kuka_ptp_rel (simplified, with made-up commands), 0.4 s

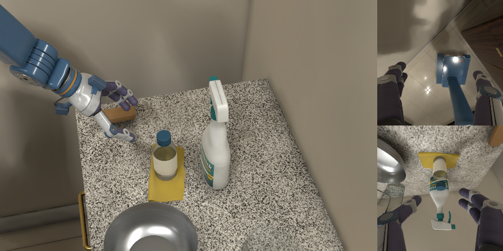R joints 152 -14 128 -88 -23 56, 521 -310 207, 41 -52 -75, 79 61 0, 73, tips 0 -46 145, 12 45 147, -12 45 147. L joints 158 0 127 0 -30 90, 434 225 189, 0 0 -100, 0 -100 0, 126, tips 0 75 145, 12 -74 147, -12 -74 147. Torso joints 790. Camera -24 -802 1045, 55 34 -76, 54 -84 0

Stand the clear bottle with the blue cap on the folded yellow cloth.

END
